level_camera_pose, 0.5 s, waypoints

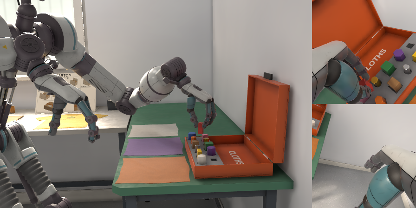R -242 238 914, 0 100 0, 91 0 -41, 119, tips 21 -14 152, 30 130 154, 6 130 155. L 170 331 1337, 1 100 -2, -93 1 36, 13, tips 21 -40 153, 30 -74 155, 5 -73 154. Camera 461, -1 18 98, 100 4 0
R440560478500600500591500459119t500500500i500500500m500500500 L543583584501600498407501536013t500500500i500500500m500500500

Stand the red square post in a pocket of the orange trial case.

L547585538503600498400503501000t501489497i500507498m500504498
